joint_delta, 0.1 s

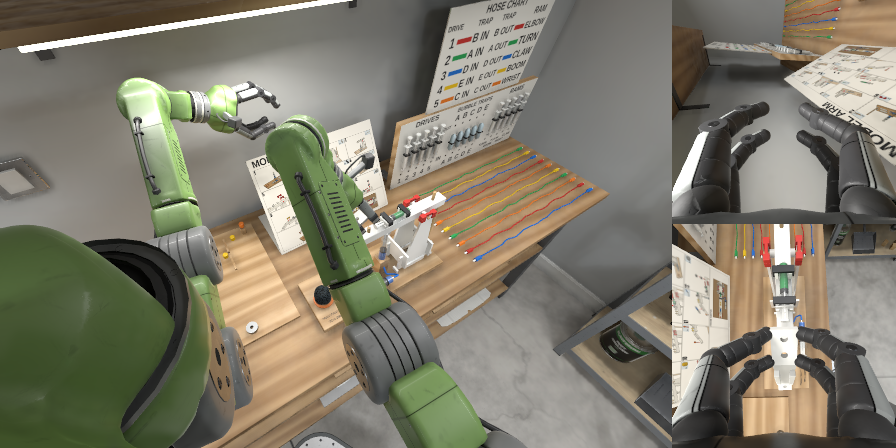R joints -55 47 24 52 34 -157 -134, 516 209 293, 43 -26 -87, -51 -86 1, 23, tips 19 -19 145, 18 20 145, -18 20 145, -18 -19 145. L joints 51 18 71 32 96 -107 -21, 612 505 409, 86 -35 -38, -36 12 -92, 32, tips 19 23 146, 18 -24 147, -18 -24 147, -18 24 147. Torso joints 778. Base. Head 29 49. Camera 103 43 772, 58 32 -75, 48 -88 0

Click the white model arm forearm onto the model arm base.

R499491486512483523487485t499531483i499455471m499456472r499544472 L500502498499500500499501t500500499i500500500m500500500r500500500 B500500500 E501500
